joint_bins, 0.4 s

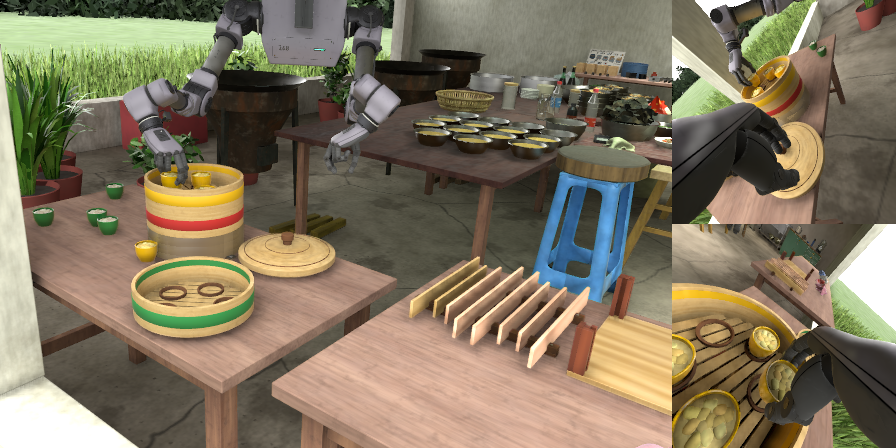R joints 34 20 73 48 -86 -52, 603 -344 219, 0 1 -100, 64 77 0, 53, tips 15 12 124, 23 79 125, 5 79 125, -12 43 56, -28 40 51. L joints 36 -5 82 35 -111 -72, 555 130 252, -1 0 -100, 0 100 0, 32, tips 15 -23 125, 23 -70 125, 5 -70 125, -11 -40 66, -27 -38 59. Torso joints 527. Base. Camera 2245 24 711, -94 5 -35, 4 100 5

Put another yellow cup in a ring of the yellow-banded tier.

130 124 114 125 137 120 101 128 128 128 128 128 128 128 128 128 128 128 128 128 128 128 128 128 128 128 128 128 85 128 128 128 128 128 128 128 128 128 128 128 128 128 128 128 128 128 128 128
